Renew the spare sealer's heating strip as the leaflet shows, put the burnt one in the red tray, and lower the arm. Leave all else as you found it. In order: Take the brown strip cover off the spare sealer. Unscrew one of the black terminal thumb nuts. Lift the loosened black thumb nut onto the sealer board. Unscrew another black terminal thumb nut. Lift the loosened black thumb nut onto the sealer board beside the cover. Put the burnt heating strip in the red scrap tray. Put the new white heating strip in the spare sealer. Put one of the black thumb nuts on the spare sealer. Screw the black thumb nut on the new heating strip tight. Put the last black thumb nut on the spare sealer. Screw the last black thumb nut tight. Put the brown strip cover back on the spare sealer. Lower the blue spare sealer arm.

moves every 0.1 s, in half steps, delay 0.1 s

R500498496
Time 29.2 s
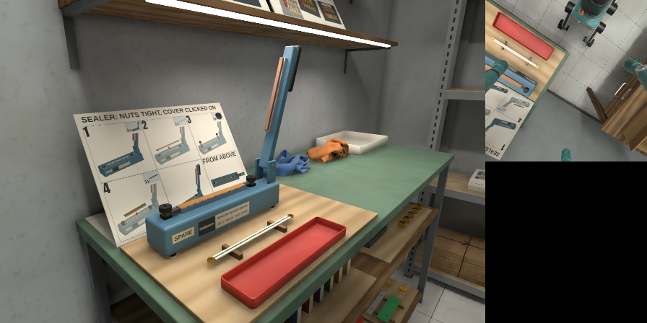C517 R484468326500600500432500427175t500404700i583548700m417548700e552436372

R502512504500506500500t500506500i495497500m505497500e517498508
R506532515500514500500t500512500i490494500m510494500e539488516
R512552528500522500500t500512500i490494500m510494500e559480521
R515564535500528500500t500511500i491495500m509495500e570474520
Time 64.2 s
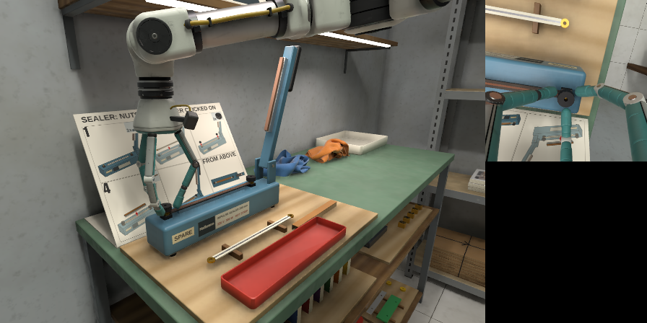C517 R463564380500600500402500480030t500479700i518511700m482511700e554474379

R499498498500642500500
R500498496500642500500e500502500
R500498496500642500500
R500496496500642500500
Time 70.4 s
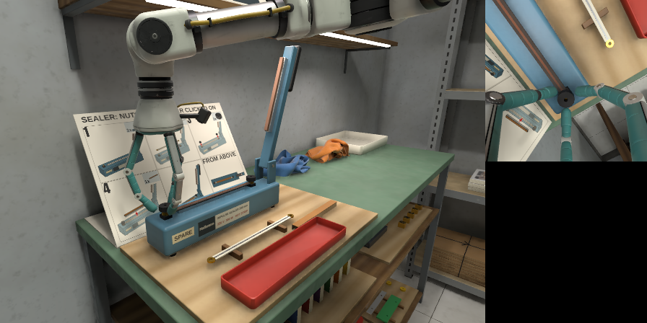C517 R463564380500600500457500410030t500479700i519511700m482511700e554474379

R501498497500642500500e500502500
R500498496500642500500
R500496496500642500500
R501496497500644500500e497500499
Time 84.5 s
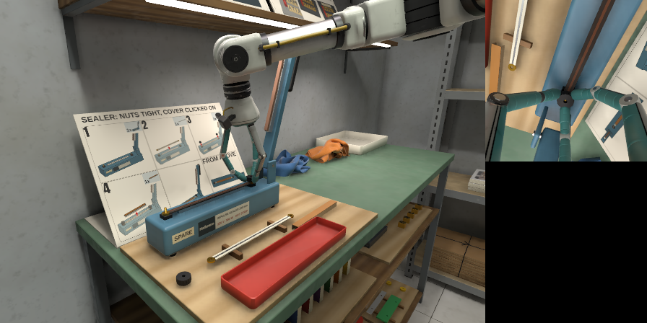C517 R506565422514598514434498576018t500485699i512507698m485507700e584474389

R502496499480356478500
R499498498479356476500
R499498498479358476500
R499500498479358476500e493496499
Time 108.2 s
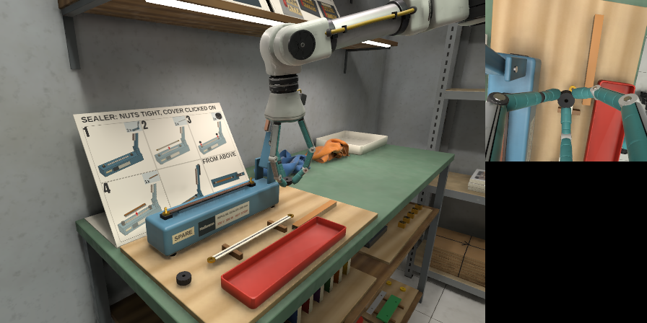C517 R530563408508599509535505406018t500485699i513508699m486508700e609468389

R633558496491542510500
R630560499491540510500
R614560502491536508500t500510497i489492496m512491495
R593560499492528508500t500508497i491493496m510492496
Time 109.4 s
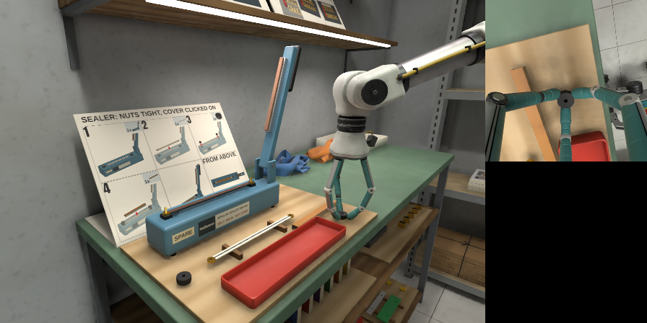C517 R561584407500600500501500400018t500485698i513507699m486507700e641475379

Rt500505499i496497499m505496498
R501498497500498500500t500500499i500500501m500500501
R499498498500496500500t500499500i501500500m499501500
Rt500499500i501501500m499501500
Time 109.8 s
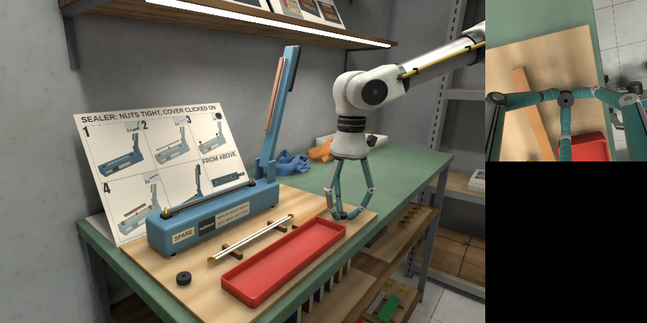C517 R561584407500600500501500400020t500483698i514508700m485508700e641475379

R499498498501496502500t500498500i502501499m498501499
R498494496501496502500t500497500i503501500m498501500
R498474496500496500500t500495500i505503500m495503500
R490452496500494500500t500496501
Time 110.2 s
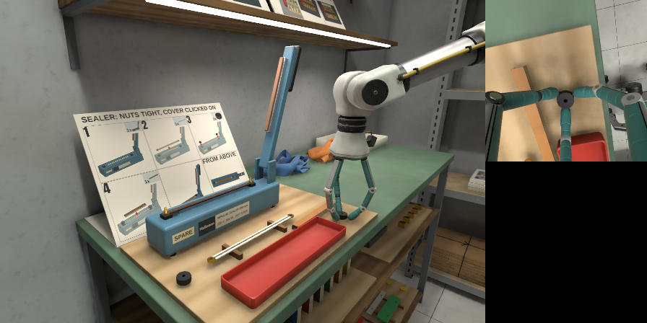C517 R561584407500600500504500400026t500480699i517509699m483509700e641475379

R456440493500488500500
R419440489500478500500e448484526
R387448485502468499500
R372452485502464499500
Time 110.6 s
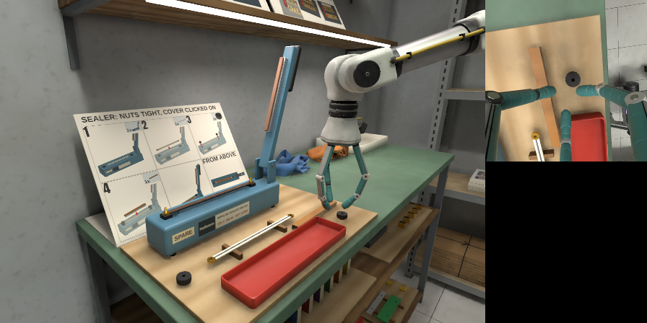C517 R553575407499600500512500401034t500477699i520511700m479512700e638473380

R365454484500462500500m501500500
R365454484500462500500
R365456484500462500500
R363456484500462500500
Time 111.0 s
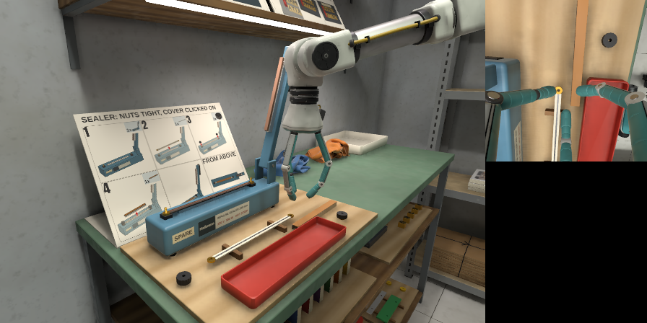C517 R528567404500600500536500407033t500477699i520511700m480512700e615470388

R364462482500462500500e375484514
R362466483500462500500
R360476483501462502500
R365484484501464502500
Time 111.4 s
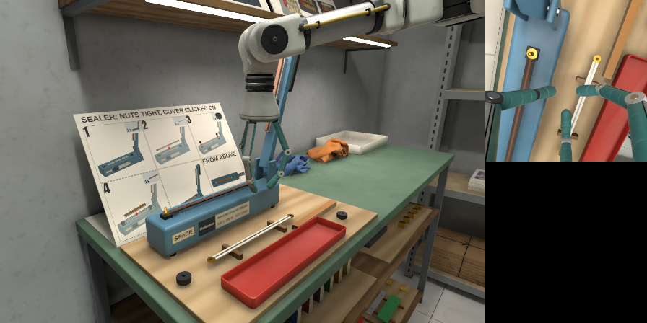C517 R507562402500600500554500416033t500477699i520511700m480512700e599468390

R381492486501468502500
R405494486501476502500
R441496490501484502500
R472496495
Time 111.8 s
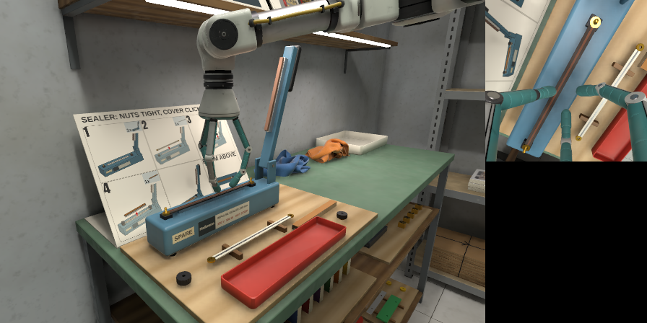C517 R488561400500600499568500427033t500477699i520511700m480512700e579469388

hold
hold
hold
R501510497e496502500
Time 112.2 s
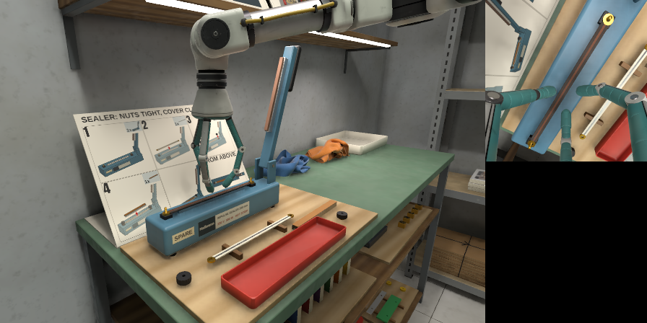C517 R486561400500600500570500428033t500477699i520511700m480512700e575469387

R501522497
R501528497
R501526497
R500516496502500499500
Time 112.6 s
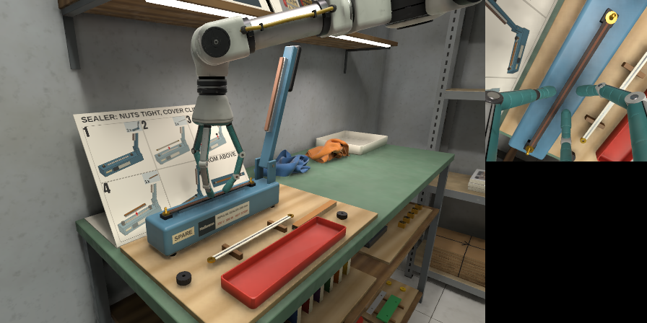C517 R486565400500600500570500428033t500477699i520511700m480512700e575470387

R500508496
hold
hold
hold
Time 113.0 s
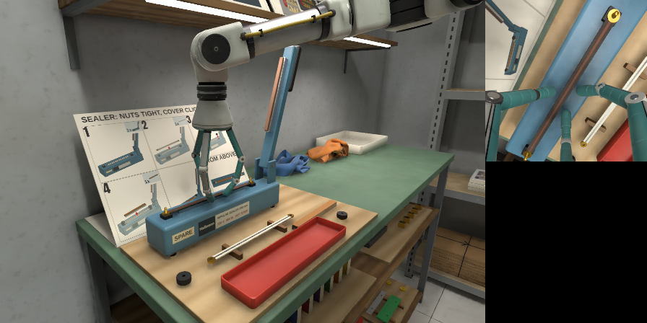C517 R486567400500600500570500428033t500477699i520511700m480512700e575471387

Rt500503500i498499500m503498500
Rt500505500i496498500m505497500
Rt500505500i496498500m505497500
Rt500505500i496498500m505497500
Rt500505500i496497500m505497500
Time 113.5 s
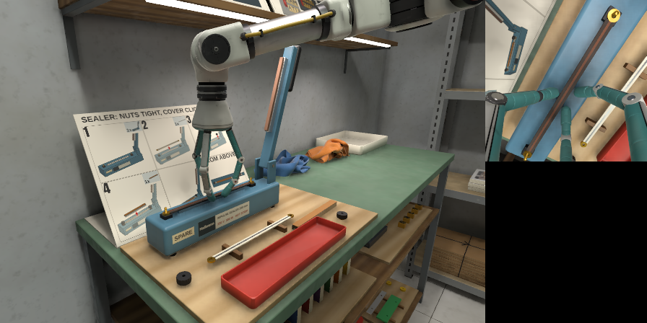C517 R486567400500600500570500428023t500482699i516510699m485509700e575471387

Rt500505500i496497500m505497500
Rt500501500i496498500m505497500
Rt500499500i496498500m505497500
Ri495498500m505497500
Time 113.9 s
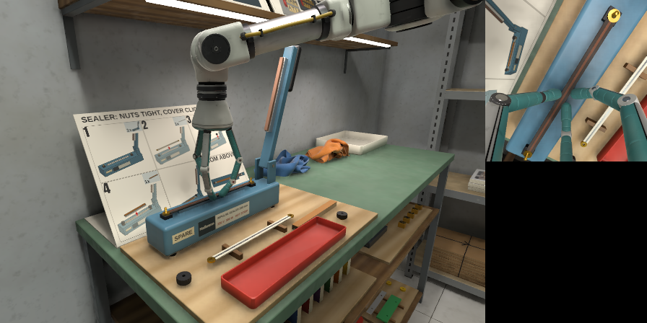C517 R486567400500600500570500428013t500485700i511506700m491506700e575471387

Ri496497500m506496499
Ri496497500m506496499
Ri496497500
Ri495497500
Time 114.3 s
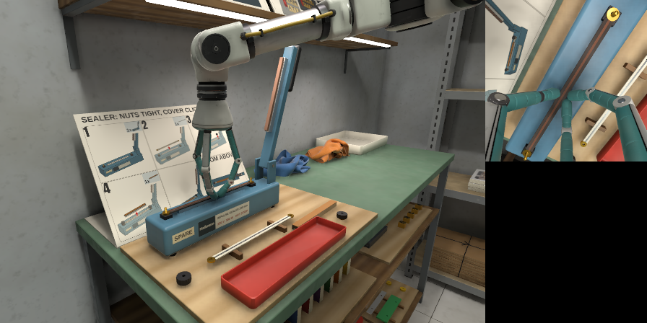C517 R486567400500600500570500428008t500483700i507504700m495504700e575471387

Rt500503499i497498499
Rt500507498i493496496m508494496
Rt500508497i491495495m510493495
R499498498t500508498i491495496
R499492498i490495496m511493495
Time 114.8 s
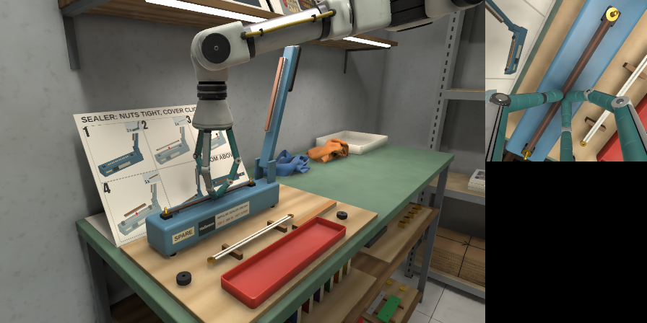C517 R486566400500600500570500428002t500488698i505503699m496503700e575471387

R499486498t500506498i489494495m512492494
R499478498t500507498i488493495m514492494
R501474497t500508497i487492494m515491493
R501468497
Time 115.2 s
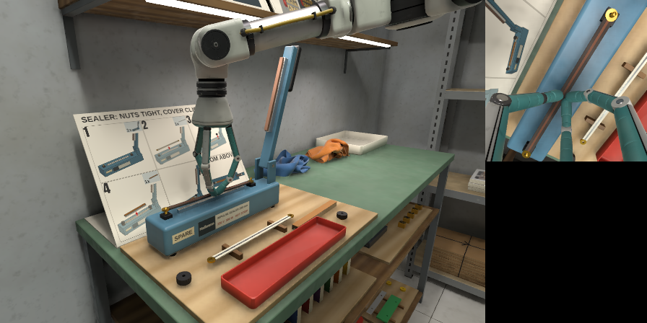C517 R486564400500600500570500428002t500488698i505503699m496503700e575470387

R501466497
R501472497
hold
hold
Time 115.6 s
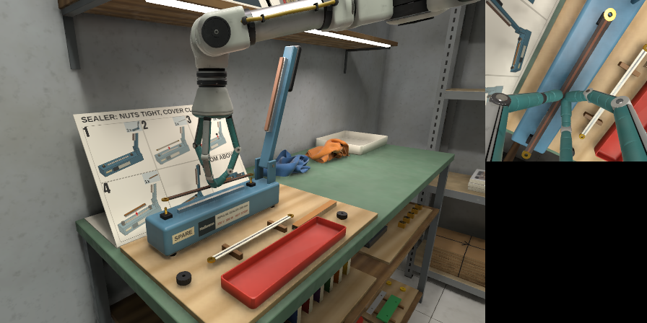C517 R486560400500600500570500428002t500488698i505502699m496502699e576468387

hold
hold
R521502478
R547508456e545500509
R577516430500502500500e579498512
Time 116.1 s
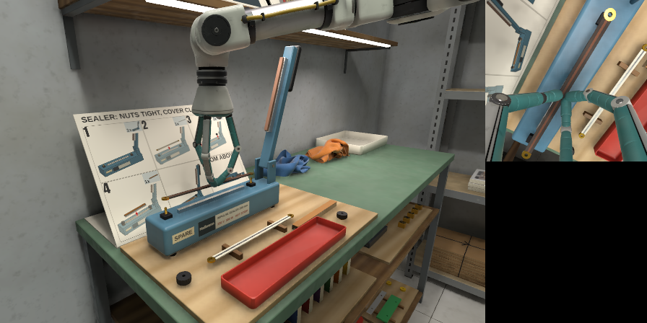C517 R487560398500600500570500428002t500488698i505502699m496502699e579468388

R598520415e596502511
R609526404e599508508
R612530400e597512504
R611538403
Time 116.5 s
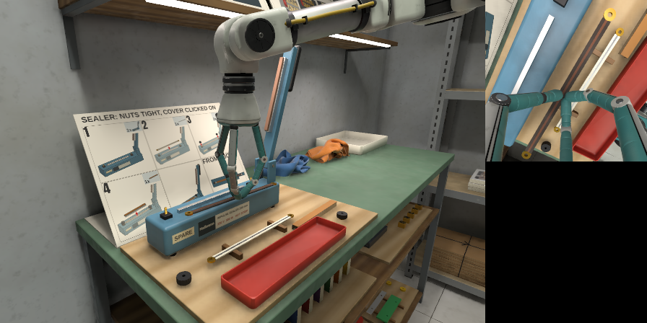C517 R501563387499600501569501428002t500488698i505502699m496502699e591468389

R606544407
R592542420
R572538434
R545526457
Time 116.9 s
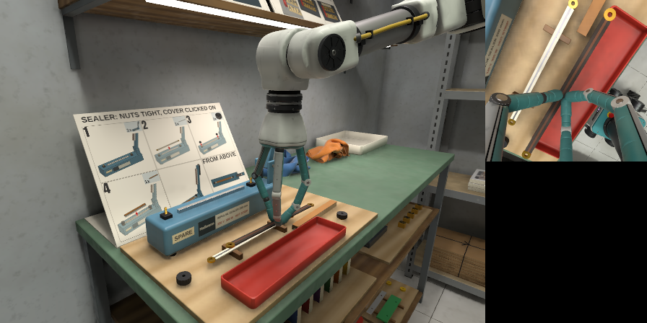C517 R519570372499600501569501428002t500488698i505502699m496502699e606472389

R521512478
hold
hold
hold
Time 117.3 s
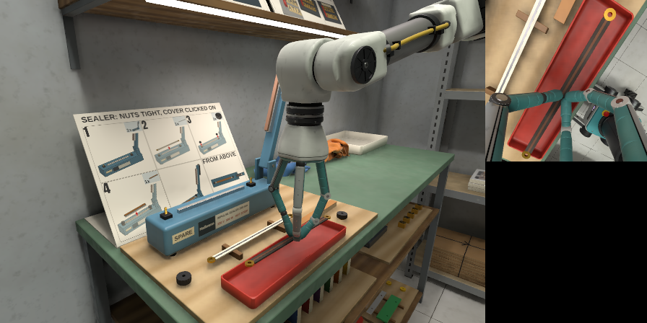C517 R525574367500600500569500428002t500488698i505502699m496502699e610474389

hold
R499518498
R498540501
R500554500
R500550500e491516499
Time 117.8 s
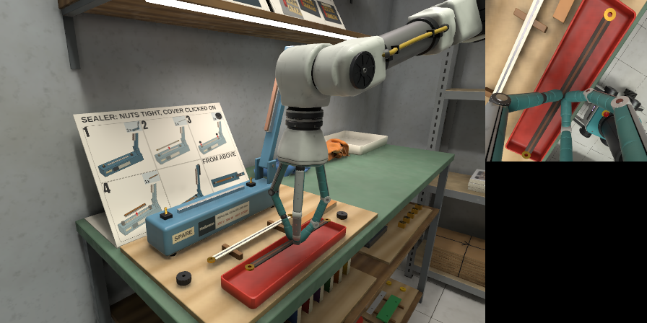C517 R525578367500600500569500428002t500488698i505502699m496502699e608476389

R499532498e497512499
R499514498e502504499
hold
R501500497
